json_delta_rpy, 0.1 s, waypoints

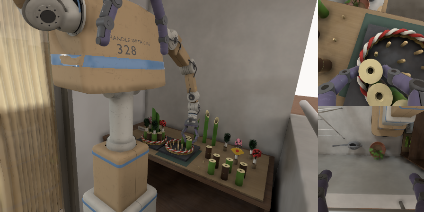R 324 -249 596, 0 0 -100, 0 100 0, 126, tips 0 -74 146, 0 74 147. L 103 493 91, 17 -44 -88, -95 -32 -2, 29, tips 0 23 145, 0 -23 146. Base. Camera 533 -480 560, -56 80 -23, 81 59 5

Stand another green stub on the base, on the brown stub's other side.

{"right": {"position": {"x": 0.0, "y": 0.1, "z": 0.1}, "rotation": {"roll": 0.0, "pitch": -0.1, "yaw": 0.0}}, "left": {"position": {"x": -0.3, "y": 0.0, "z": 0.0}, "rotation": {"roll": 0.1, "pitch": 0.0, "yaw": 0.0}, "grip": 0.12, "thumb": {"thumb_x": 0.0, "thumb_y": -2.5, "thumb_z": -0.5}, "index": {"index_x": 0.0, "index_y": 3.5, "index_z": -0.5}}, "base": {"forward": 0.5, "left": 0.2, "turn_left": 0.0}}
